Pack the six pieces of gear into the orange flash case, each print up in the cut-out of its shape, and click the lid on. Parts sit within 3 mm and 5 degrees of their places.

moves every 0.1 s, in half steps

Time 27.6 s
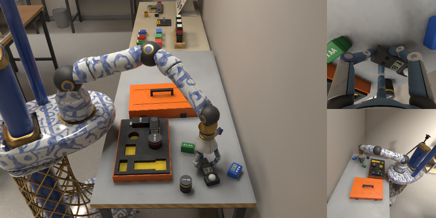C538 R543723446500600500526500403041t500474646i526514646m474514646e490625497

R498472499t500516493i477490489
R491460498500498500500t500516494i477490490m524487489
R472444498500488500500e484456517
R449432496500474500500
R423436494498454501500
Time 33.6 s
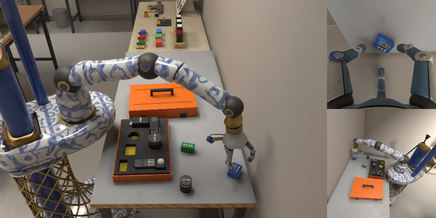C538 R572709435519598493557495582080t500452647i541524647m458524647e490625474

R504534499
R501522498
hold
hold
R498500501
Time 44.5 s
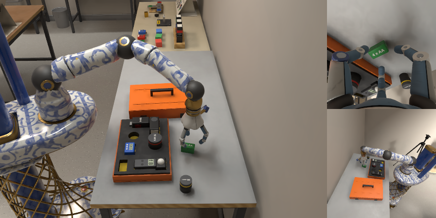C538 R531712468500600500527500404067t500459646i536521646m464521647e466623510

R500510500
R500504500
hold
hold
R500514500t500505500i496497500m505497500
R499528502t500511500i491495500m510494500
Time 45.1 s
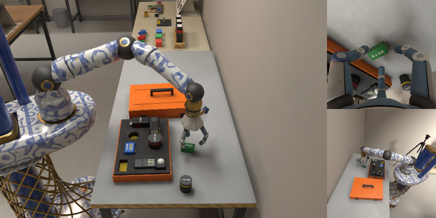C538 R531714468500600500527500404065t500460646i535520646m465520647e466625510

R499534502t500512500i490494500m511494499e505522503
R498532501t500512500i490494500m511493499e505524503
R500524500t500507500i490494500m505497500
R500514500t500505500i496498500m504498500
Rt500503500i496498500m499500500
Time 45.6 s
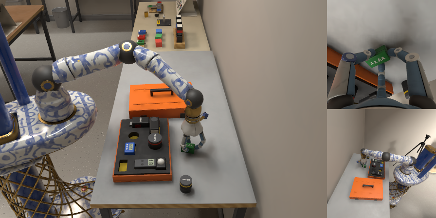C538 R531721468500600500527500404035t500475647i521512646m477513647e467629510

Rt500509496i490494495m511493495
Rt500515493i481489490m520488490
Rt500516493i481489489m522487489
R500492500t500514494i482490491m520488490
R500484500i483491491m519488490
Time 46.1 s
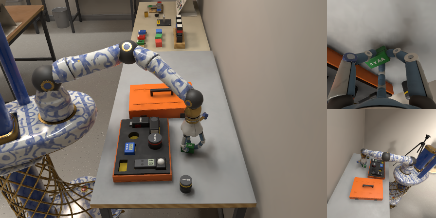C538 R531721468500600500527500404030t500478646i519510645m480513646e467629510

R500472500m518488491
R499458498500502500500i484492492
R495432497i483491491m519488490
R488412495500506500500t500516492i481490489m521486487
R471402488501518502500t500518491i478488488m523485486e477444513
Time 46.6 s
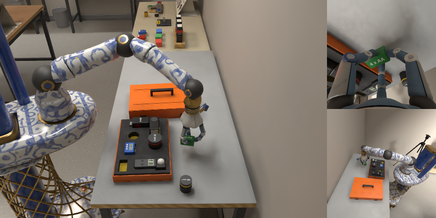C538 R530706467500600500525500403029t500478646i519510645m480512646e464620511

R453408481501532502500t500519490i478488487m524484485
R430430469500546500500t500520490i477488486m525484484
R411454460500556500500
R399480457501560502500m526483484e475464520
R395496454501560502500e480478518
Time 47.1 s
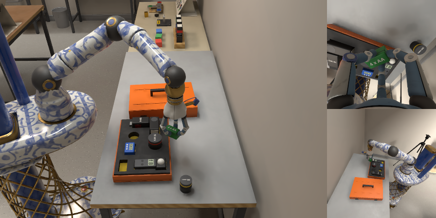C538 R511691459501600501483501401029t500478645i518511645m480512646e457606516

R395504454499560502500
R393504455499560502500
R392504453499562502500
R392506453501562502500e498492494
R394508452501558502500e505500488
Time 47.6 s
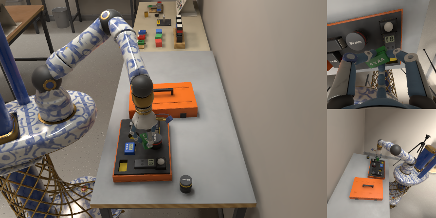C538 R483692446501600501433501425029t500478645i518511645m480512646e453601516

R396512454499552504500
R406526459499538502500
R421540465499524502500
R452546479
R483544493
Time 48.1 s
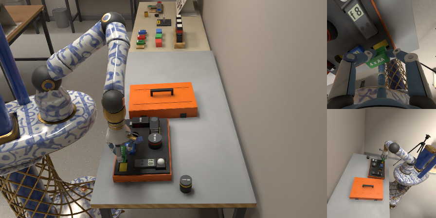C538 R461700436500600500414501449029t500478645i518511645m480512646e456601509

R498534499e515522495
R500522500
R500512500500502500500
R498506501
R500502500500500500500
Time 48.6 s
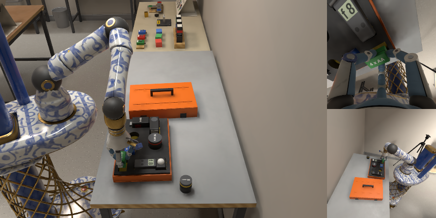C538 R461706436500600500414500449029t500478645i518511645m480512646e459605508

hold
Ri478488487m525482483
hold
hold
R499502498504498499500
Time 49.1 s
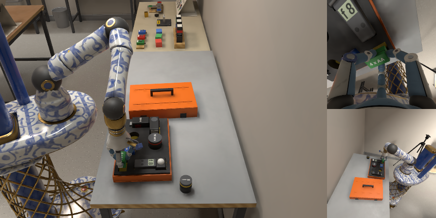C538 R461706436500600500414500449029t500478645i518510645m479512646e459605508

R500506494506498498500
R500510494506500498500
R499514498
R501516502
R500518500
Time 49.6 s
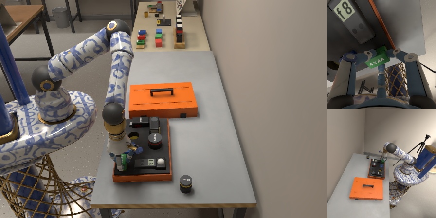C538 R461710435501600504414502449029t500478645i518511645m479512646e460606504

R499520498
R500520500
hold
R500502500
R500500500
hold
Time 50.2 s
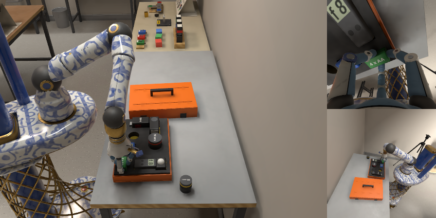C538 R461713435501600504414502449029t500478645i518511645m479512646e461608502

Rt500516493i483491492m520486489
R500500500t500505498i494497498m507495497
R500502500t500499500i501500500m499500500
R500504500t500499500i501500500m499500500
Rt500499500i501501500m499501500
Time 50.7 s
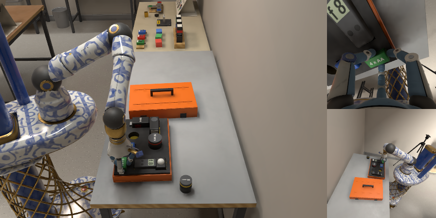C538 R461714435501600504414502449033t500476646i520511645m477513646e462608502

R500496500t500498500i502501500m499501500
R502488499t500494500i505503500m496502500
R510472497500498500500t500488500i511506501m490505500
R523460493t500484500i515509501m486508500e493490511
R556456483500492500500t500485500i515509501m487507500e498498509
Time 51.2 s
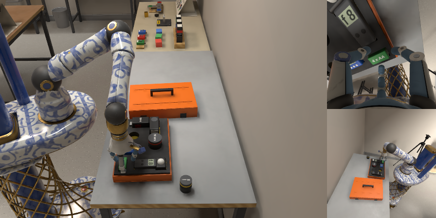C538 R465708434501600504415502447061t500461646i532519646m466520647e460606503

R586462474498482501500e507510494
R605470469498474501500e513518481
R613478466498470499500e516524470
R615480466498470499500e518528461
R615482466498470499500e517530453
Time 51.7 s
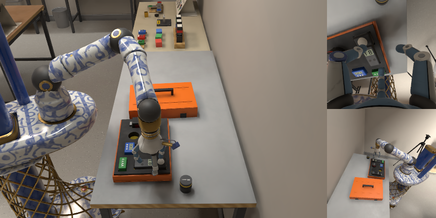C538 R493700426499600502430500428075t500454646i539523647m461523646e464612498

R617484467499468496500e517532445
R617488465499470496500e517542437
R611504467497476497500
R596522471499482496500
R559538482
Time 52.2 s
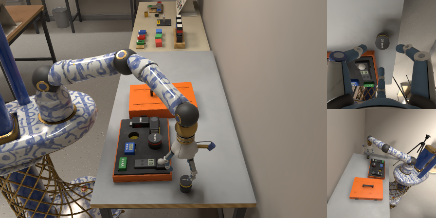C538 R521701419499600500448500415076t500454646i539523647m461523646e468624481

R522546491
R504538499499500498500
R501524502
R502510499
hold
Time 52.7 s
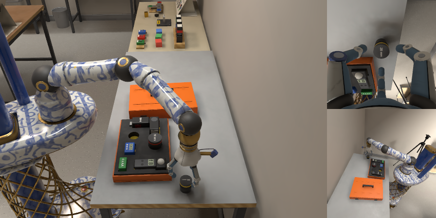C538 R522708418499600500448500415076t500454646i539523647m461523646e469630478

hold
hold
R501516502t500505500i495497500m505497500
R501532502500498500500t500511500i490494500m510495500
R500538500t500512500i490494500m510494500
R500536500t500511500i489494500m510494500
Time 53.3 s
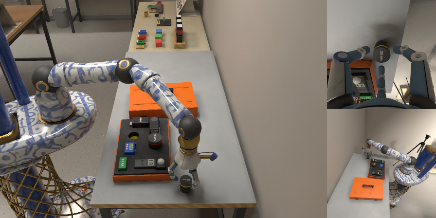C538 R523713418499600500449500414061t500462646i533519647m467519647e470632477

R500526500t500505500i496498500m504498500
R500516500t500507498i490494497m510495497
Rt500516495i479488491m521488491
R500502500t500525489i469482482m531482482
Rt500525488i468482480m532482481
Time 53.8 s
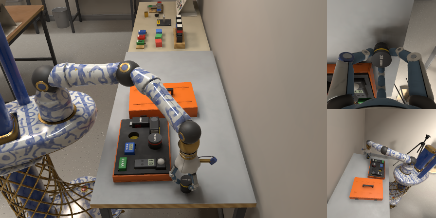C538 R523718418500600500449500414040t500472645i524514646m475514645e470634477

R500498500
R500492500
R500484500
R500472500e498492509
R499456502
R493432511500496500500
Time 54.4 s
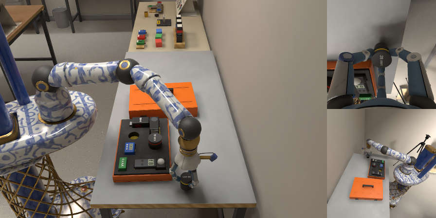C538 R523712419500600500449500414039t500473645i524514645m476514645e470632478

R483412520500488500500
R466410539500470500500
R451422560500454500500e478420580
R436446578501440502500
R426468589501432502500
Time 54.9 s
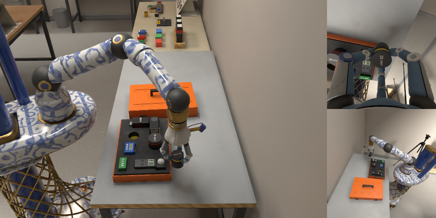C538 R512692431501600500478500402039t500473645i524514645m476514645e464612495

R423482592501428502500
R422488594501428504500e442430578
R424490594501428504500e435436569
R423490592501428504500e426434560
R421490592501428502500e419432549
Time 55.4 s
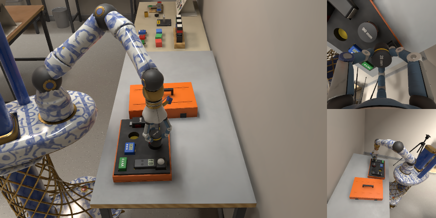C538 R492689455501600500542500409039t500473645i524514645m476514645e447592514

R421492592501428502500
R423496592501432502500
R426504589501438504500
R434526578501454502500
R447550562501472502500e472492517
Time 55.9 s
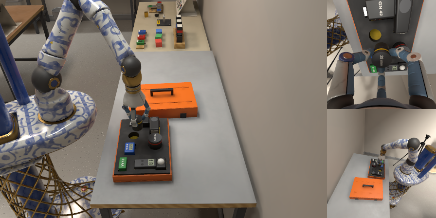C538 R472690478501600500584499446039t500473645i524514645m476514645e424577521

R470556534501486502500
R489550514501496502500
R498536501
R500522500
R500510500
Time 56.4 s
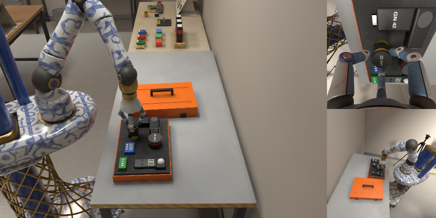C538 R468702482500600500587500451039t500473645i524514645m476514645e429580522

R500504500
hold
R500500500
hold
hold
R498504499
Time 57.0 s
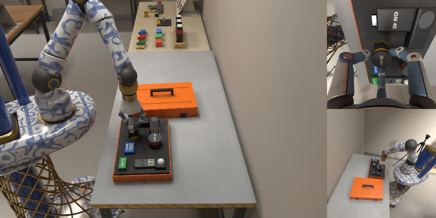C538 R468703482500600500587500451039t500473645i524514645m476514645e429581522

R498510499498502499500
R499516498
R500520500
R500524500
R500524500
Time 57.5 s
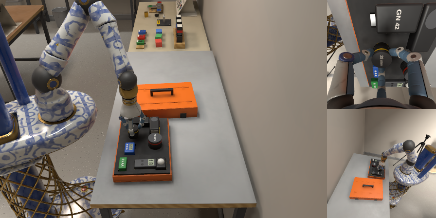C538 R468709482501600499587499450039t500473645i524514645m476514645e433583522

R498522501
R499518498
R499510498
hold
hold
Rt500523489i468483480
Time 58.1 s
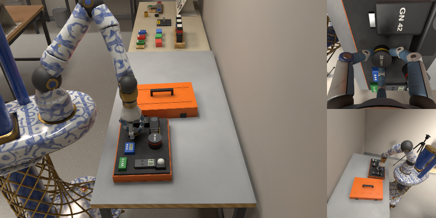C538 R468712482501600499587499450039t500473645i524514645m476514645e436585521

R500500500t500518493i475487487m524486488
R500502500t500506498i491495497m509495497
R500502500t500499500i501500500m500501500
R500502500t500499500m499501500
Rt500499500i501501500
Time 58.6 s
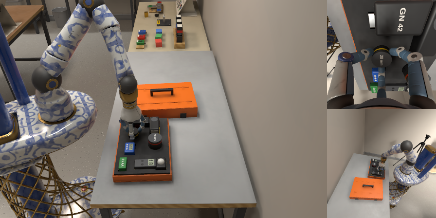C538 R468713482501600499587499450044t500471645i526515646m474515646e436585521

R500496500t500498500i501501500m499500500
R501490502t500494500i505503500m495502500
R505472509500502500500t500487500i511506500m489506500
R511456522500504500500i510506500e463486524
R526450551500514500500t500493500i507504500e453492545
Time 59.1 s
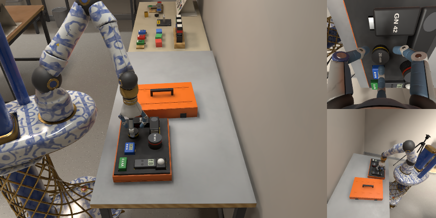C538 R469707484501600499586499449065t500459646i535520646m465520646e432583523

R539452580500526500500t500497501e451504560
R548458598500540500500m499501501e455516568
R550466606500550500500e464528569
R554470609502554499500e469536565
R554470609502554499500
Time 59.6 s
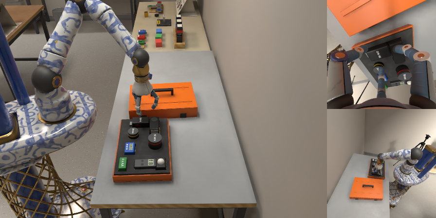C538 R481696510500600499562499421072t500456647i537522646m462522647e420588540

R553470607502554499500
R553470607502554499500
R552472610502552499500
R552474610502550499500
R552490605501540498500e514552531
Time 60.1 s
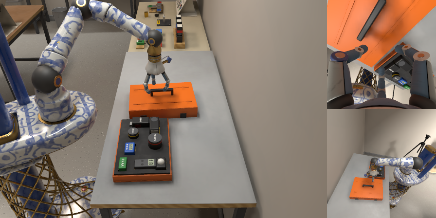C538 R494688539499600499518499402072t500456647i537522646m462522647e418599552

R546510593502528499500e523554527
R530532558502514499500e522544517
R513544521
R503538503
R502522499
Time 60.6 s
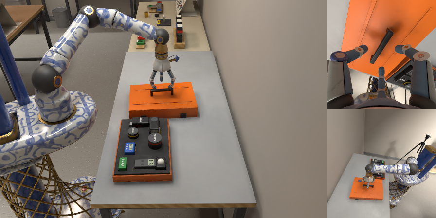C538 R500695552500600500505500400072t500456647i537522646m462522647e423609556

R499510498
R499504498
hold
hold
R499520502t500506500i496497501m505497500
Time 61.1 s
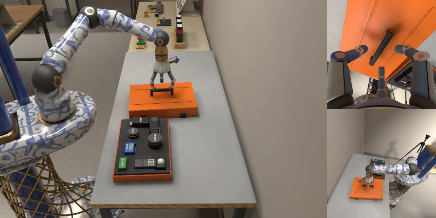C538 R500697552500600500505500400072t500456647i537522646m462522647e423610556

R497542503t500511500i491495501m510494500
R499550502t500512500i490494500m511494500
R498546501t500512500i489494500m511493500
R498534499t500512500i489494500m511493500
R499520498t500512500i489494500m511493500
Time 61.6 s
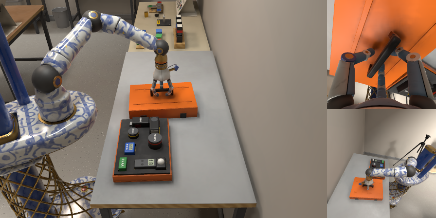C538 R500709553500600500505500400035t500475647i523513647m478512647e425614558

R500508500t500512500i489493500m512493500
R500502500t500507500i493496499m506497499
Rt500508497i489494495m511494495
Rt500502500i497499500m503498500
Rt500503498i496498498m504498498
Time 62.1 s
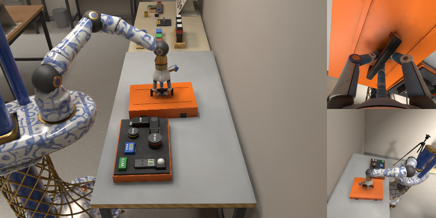C538 R500709553500600500505500400009t500487645i511506645m490506645e425615558

Rt500512494i486492492m514492491
R500494500t500522487i475485480m525485480e497502503
R500484500t500520488i477486482m523486481e495500504
R500472500t500517490i480488485m521488484
R500462500t500516491i482489486m519489485
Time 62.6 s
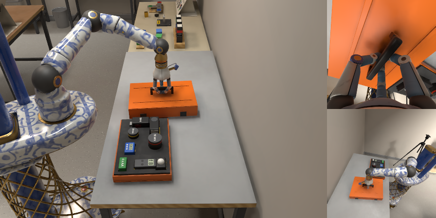C538 R500706553500600500505500400000t500492643i505503642m495503642e424615558

R499440496t500515491i483490487m518489486
R498422492500498500500t500514492i483490488m517490487
R495412483500490500500t500513493i485491489m516491489
R493408469500480500500t500512493i485491490
R488418452500466500500i486492490m515491490e486448473
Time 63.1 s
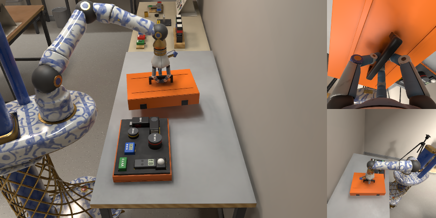C538 R499685548501600500516500401000t500492644i506503643m495503643e420603554

R483434436501456502500t500511494i487492491m514492491
R482458424499452502500i488492492
R481478416498452501500t500510494i488493492m513492491
R479490416500452500500t500510495i489493493m512493492
R479496415500450500500t500509495
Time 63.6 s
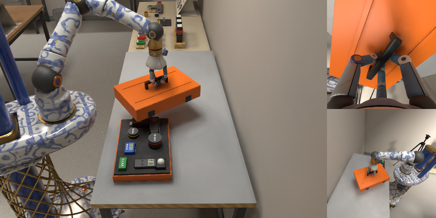C538 R495678529500600500553500415000t500491644i506504643m494504643e418590544

R479498415498450501500i489494493
R479498415498450501500t500509495i490494493m511494493e507470460
R479496415499450502500t500508496i490494494m510494494
R479496415501450502500i491494494
R479496415500452500500
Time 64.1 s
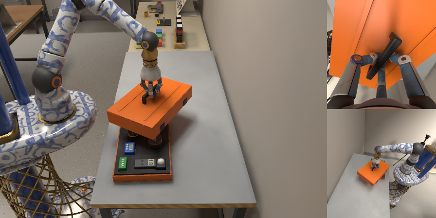C538 R489678504500600501587500451000t500491644i506504643m494504643e420581531

R479498416500452500500t500508496i491495495m510494494
R479498416498450501500i492495495m509495494
R481498414498450501500t500507497m509495495
R478502411500456500500i493495496m508495496
R478508411500462500500i493496496e518494455
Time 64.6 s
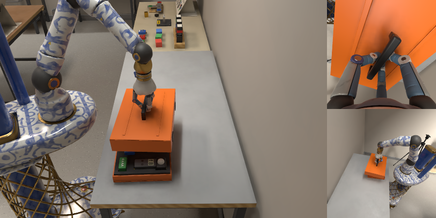C538 R483679480500600501600500492000t500491645i506504644m494504644e423574516

R482524424498476501500t500506497i494496497m507495496
R487538443498488501500t500505498i495497498m505496497
R491542471t500504499i497498499m504497498
R497536490500498500500t500503499i498499499m502498499
R500524500t500502499i499499499m501499499
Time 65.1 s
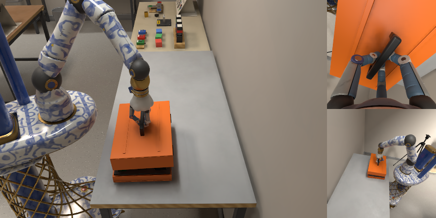C538 R481689470500600500600500501002t500490646i507505645m494504645e431577511

R498514501t500501499i501500500m500499500
Rt500500499m499500500
R500498500i502500500
Rt500501500i502500501
Rt500503499i499499499m501498499
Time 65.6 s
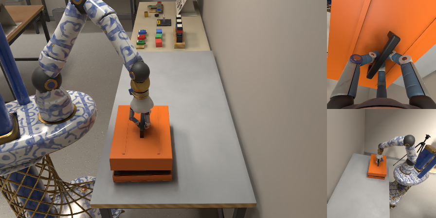C538 R481691470500600500600500501007t500487647i509506646m492506646e432578511

R498498501t500507497i494496497m505496497
R496504501500502500500t500506497i495496497
R494510502i497497498m504497498
R494518502t500505498i498498499m502498499
R498520501t500504498i499498499
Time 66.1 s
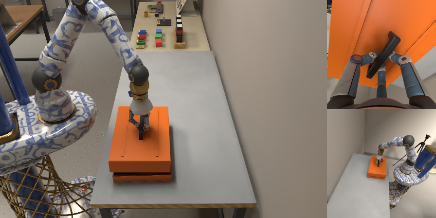C538 R480695470500600500600500501005t500488647i508506645m493505645e433579510

R500518500m501498499
R501514498t500503499i500499500m501499500
R501516496i501499500m500499500
R501518498t500503499
R500522500t500502499
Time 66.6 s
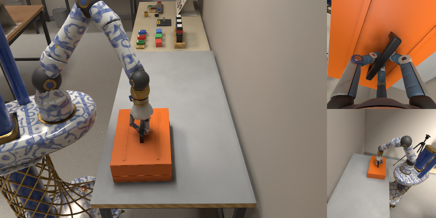C538 R481699470500600500600500501004t500489646i508505645m492505646e437581510

R500526500t500499501i502501502m497501501
R500528500
R502532499t500497502m496501502
Rt500496502i503501502m495501502
Rt500495503m495501503
Ri503502503m494502503
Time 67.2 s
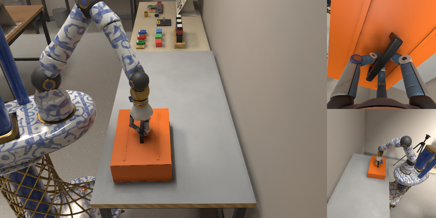C538 R480700470500600500600500500004t500490645i509505645m492505645e438582509

Rt500495504
R502528499t500489504i508504504m489504504
R502512499t500482504i515508504m482508504
R502496499t500473503i522512503m475512503e497500509
R500488500t500467502i530518502m469517502e492496509
R498484501t500470498i530518498m469517498
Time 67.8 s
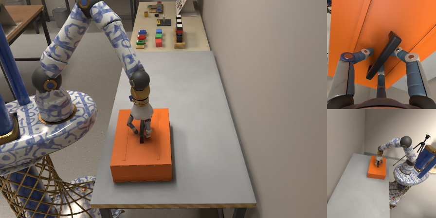C538 R481699469500600500600500501039t500471648i523512647m476513647e437581510

R500468500t500486499i515509499m486509499
R500452500t500493500i508505500m494505500
R501430502t500496500i504503500m498503500
R500412500t500497500i503502500m498502500
R500406500t500498500e448468499
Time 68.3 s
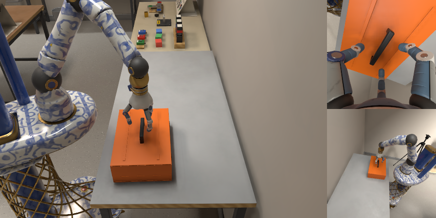C538 R481684470500600500600500501089t500448646i545526646m455526646e427575510

R500410500
R500430500
R502450499
R502474499
hold
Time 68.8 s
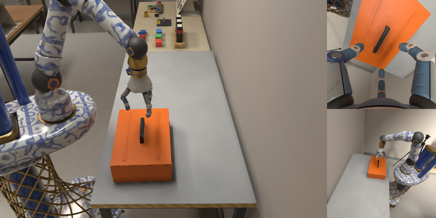C538 R481667470500600500600500501090t500447646i546527647m454527646e418570508

hold
hold
hold
hold
hold
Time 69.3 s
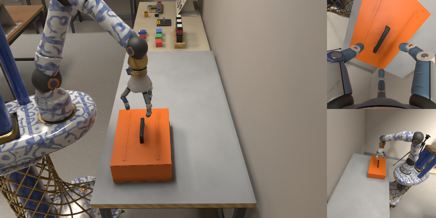C538 R481667470500600500600500500090t500447646i546527647m454527646e418570508

hold
hold
